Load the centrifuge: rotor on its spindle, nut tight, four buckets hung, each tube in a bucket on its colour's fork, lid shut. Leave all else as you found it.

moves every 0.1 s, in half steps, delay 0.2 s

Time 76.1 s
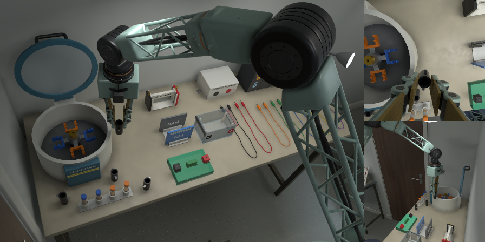C553 R479731418501600499599499513026e563585361

R408534519501474504500
R430560514502478506500
R458570508502484506500
R481562505502490506500
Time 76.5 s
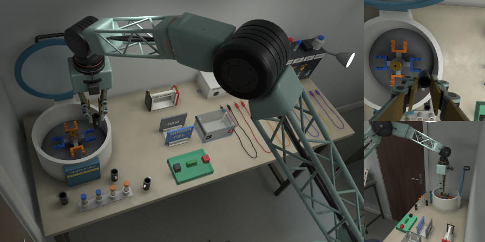C553 R459733422503600499594498533026e549600365

R497538502
hold
R501502502500500500500
hold
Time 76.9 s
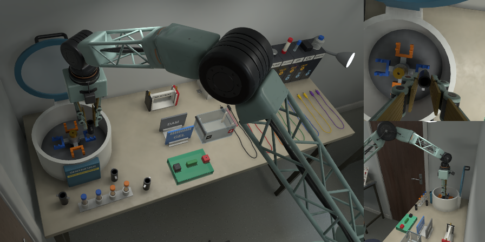C553 R455744423500600500592500539026e544607367

hold
R500500500
hold
R502512499
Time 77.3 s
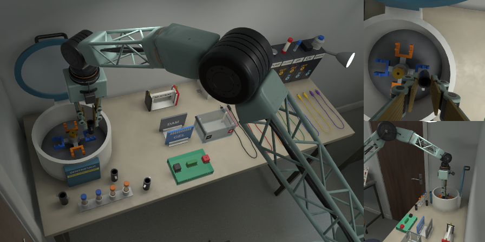C553 R455744423500600500592500539026e544607367

R500530497
R500550497
R500558500
R500552500
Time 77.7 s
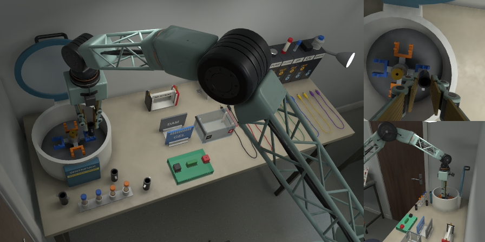C553 R455748423500600499592500539026e543608368

R500538500
R502524499
hold
hold
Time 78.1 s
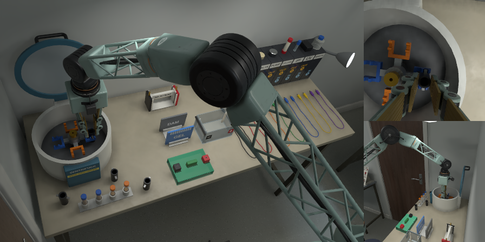C553 R455758423501600499592500539026e540613369

hold
R500502500500502500511
hold
R500502500500500500500
